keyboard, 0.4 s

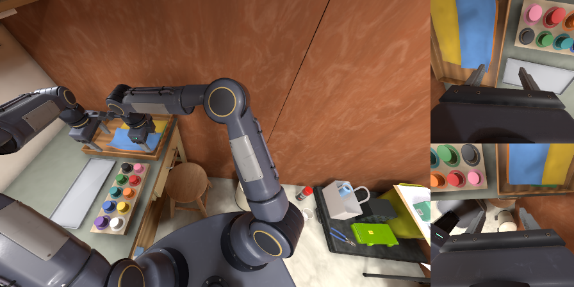R -266 513 401, 0 99 11, 3 -11 99, 76. L -463 513 404, 0 99 11, -2 11 -99, 76. Base. Camera 675, 0 80 60, 100 0 0

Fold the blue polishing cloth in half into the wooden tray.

R> d47 r24 s25 k3 q3 z25 L> d34 r23 s35 k3 q3 z25
